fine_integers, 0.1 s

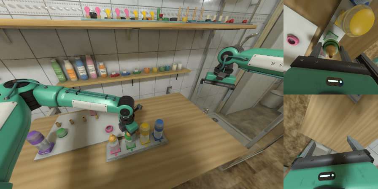R 581 -364 1168, 0 0 -100, 47 88 0, 110. L 458 78 983, 0 0 -100, -74 -67 0, 62. Base. Camera 144 1 1459, 83 2 -55, 3 -100 0
58087,-36399,116761,-7597,-30468,-25,11000,45758,7794,98250,-28686,12782,22,6180,0,0,0

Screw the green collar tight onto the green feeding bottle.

58079,-36405,116753,-7596,-30470,-10,11000,45733,7786,98272,-28491,13168,25,6721,26,-4,-1
